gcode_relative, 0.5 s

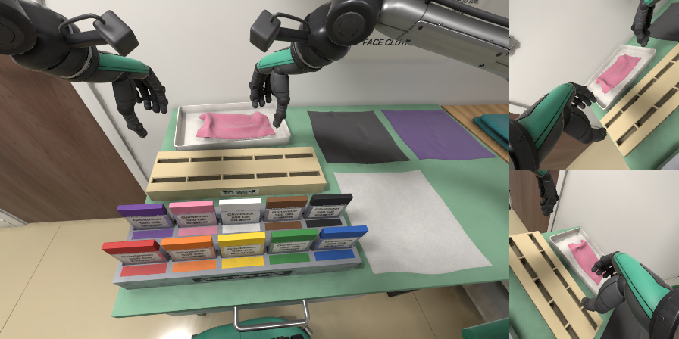R 520 -109 980, 1 6 -100, 94 34 3, 57, tips 15 10 124, 21 83 126, 4 83 125, -13 84 121, -28 86 110. L 522 115 981, 1 -5 -100, -94 33 -3, 57, tips 15 -11 124, 21 -83 125, 4 -83 126, -13 -84 122, -27 -86 109. Base. Head -10 38. Camera 173 -15 1218, 63 -14 -76, -17 -98 4

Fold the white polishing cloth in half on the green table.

T2 G91 G1 X0.0 Y0.0 Z0.0 A0.0 B0.0 C0.0 S57.6
M100 (base) -11.7 -16.7 -0.3
